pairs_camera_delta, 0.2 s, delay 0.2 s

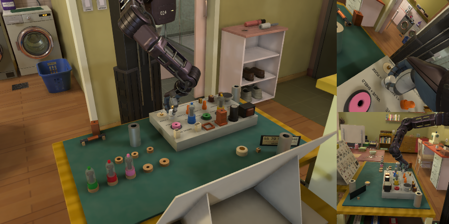R 13 -2 1138, 4 87 49, -63 -36 69, 14, tips 13 27 104, 20 54 105, 6 54 105, -8 34 51, -17 33 47. Base. Camera 640, -4 -87 -49

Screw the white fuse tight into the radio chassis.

position x=+0 y=+1 z=+0 rotation rx=+2.2 ry=+45.4 rz=+25.3 grip=-14 thumb thumb_x=+1 thumb_y=+10 thumb_z=-3 index index_x=-1 index_y=-4 index_z=-1 middle middle_x=-1 middle_y=-5 middle_z=-2 ring ring_x=+0 ring_y=+0 ring_z=-3 little little_x=+0 little_y=+0 little_z=-3 | base forward=+0 left=+0 turn_left=+0.0
